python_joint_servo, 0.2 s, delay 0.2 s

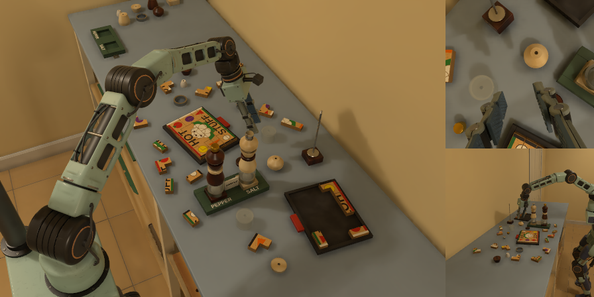R joints -42 57 -19 54 -8 64 72, 662 285 138, 30 -27 -92, -62 -79 3, 42. Torso joints 387. Base. Camera 96 -650 1135, 31 63 -72, 90 -44 0
arm.servo_j([-0.726, 0.986, -0.330, 0.943, -0.131, 1.124, 1.263])
arm.gripper.move(0.042)
torso.move(0.387)
base.move(0.000, 0.000, 0.000)

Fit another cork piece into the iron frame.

arm.servo_j([-0.847, 1.159, -0.366, 0.726, -0.125, 1.255, 1.522])
